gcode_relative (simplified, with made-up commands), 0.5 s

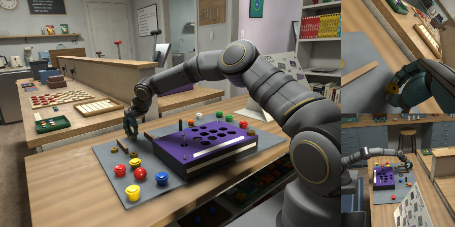R 676 129 30, 0 0 -100, 98 20 0, 20, tips 12 22 104, 20 55 105, 5 55 105. Base. Camera -64 377 358, 83 -47 -31, -51 -86 -6

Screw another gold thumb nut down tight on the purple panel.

G91 G1 X-43.6 Y-68.7 Z38.9 A0.2 B0.1 C31.7 S4.7
M100 (thumb) 1.2 4.9 -1.0
M100 (index) 0.5 -2.1 -0.5
M100 (middle) 0.0 -0.9 -1.0
